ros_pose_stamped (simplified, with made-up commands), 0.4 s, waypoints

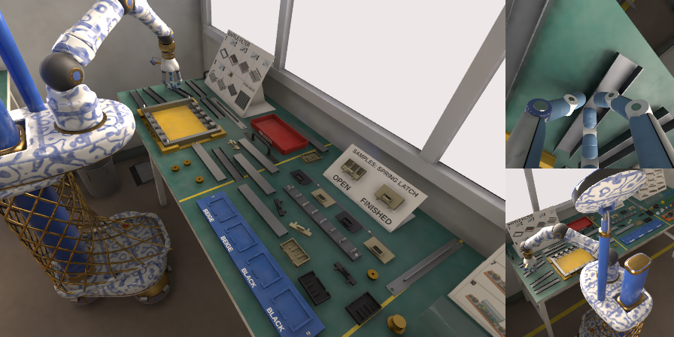R 500 373 17, 1 0 -100, 97 24 1, 13, tips 0 -15 146, 12 7 146, -12 7 146. Base. Camera 89 -990 677, 43 62 -66, 85 -53 6
pose: {position: {x: 0.5002, y: 0.3728, z: 0.0172}, orientation: {x: 0.614, y: 0.789, z: 0.002, w: 0.003}}
gripper: {position: 0.0130}
thumb: {thumb_x: 0.0000, thumb_y: -0.0148, thumb_z: 0.1464}
index: {index_x: 0.0125, index_y: 0.0072, index_z: 0.1464}
middle: {middle_x: -0.0125, middle_y: 0.0072, middle_z: 0.1464}
base: {forward: 0.0000, left: 0.0000, turn_left: 0.000}

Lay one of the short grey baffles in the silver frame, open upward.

pose: {position: {x: 0.5003, y: 0.3730, z: 0.0089}, orientation: {x: 0.614, y: 0.789, z: 0.004, w: 0.003}}
gripper: {position: 0.0121}
thumb: {thumb_x: 0.0000, thumb_y: -0.0140, thumb_z: 0.1459}
index: {index_x: 0.0115, index_y: 0.0066, index_z: 0.1464}
middle: {middle_x: -0.0115, middle_y: 0.0066, middle_z: 0.1464}
base: {forward: 0.0000, left: -0.0001, turn_left: 0.000}
